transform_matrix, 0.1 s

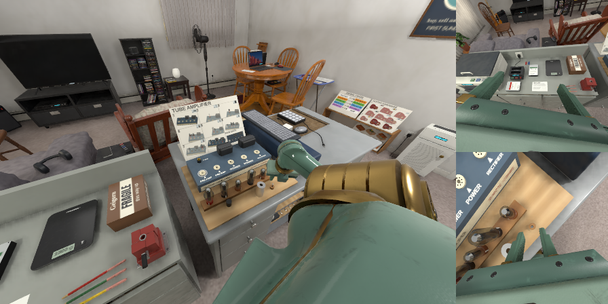R 242 -525 102, 18 -29 -94, -85 -53 0, 30. L 373 426 559, 82 -18 -55, -40 -86 -32, 110. Base. Head -50 40. Camera 127 -65 606, 49 -59 -64, -77 -64 0
right matrix: 0.502 -0.846 0.180 0.242 -0.794 -0.533 -0.293 -0.525 0.344 0.004 -0.939 0.102; gripper: 0.030
left matrix: 0.412 -0.404 0.816 0.373 -0.485 -0.856 -0.179 0.426 0.771 -0.322 -0.549 0.559; gripper: 0.110
base: 0.000 0.000 0.000
head: -0.873 0.698

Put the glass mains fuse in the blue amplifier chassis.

right matrix: 0.499 -0.846 0.187 0.243 -0.792 -0.533 -0.298 -0.526 0.352 0.001 -0.936 0.085
left matrix: 0.412 -0.404 0.817 0.373 -0.485 -0.856 -0.179 0.426 0.771 -0.322 -0.549 0.559
